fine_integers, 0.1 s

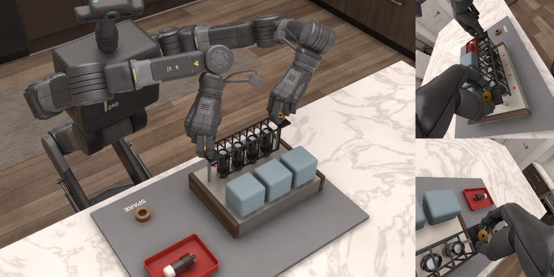R 529 -12 185, 0 0 -100, 52 -85 0, 20, tips 14 28 124, 24 64 126, 6 63 125, -10 41 58, -22 41 52. L 552 217 186, 0 0 -100, -13 99 0, 20, tips 17 -28 124, 24 -62 126, 6 -64 126, -10 -41 58, -22 -40 53. Base. Camera 1252 -613 1076, -57 47 -67, 64 77 -1
52857,-1195,18500,30227,8557,-25,2040,1448,2841,12379,2410,6429,12611,649,6333,12493,-967,4059,5764,-2194,4064,5228,55189,21713,18606,-2093,31329,9,1978,1699,-2828,12437,2444,-6249,12573,556,-6365,12636,-985,-4112,5798,-2182,-4039,5300,0,0,0

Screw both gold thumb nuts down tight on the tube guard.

52805,-1215,18518,27390,15367,-39,2349,1442,2704,12382,2412,6687,12613,649,6602,12496,-953,4091,5740,-2169,4063,5256,55168,21729,18593,-9394,29967,69,2262,1702,-2676,12439,2443,-6496,12573,555,-6550,12633,-1001,-4127,5742,-2156,-4037,5326,-1,-3,-2
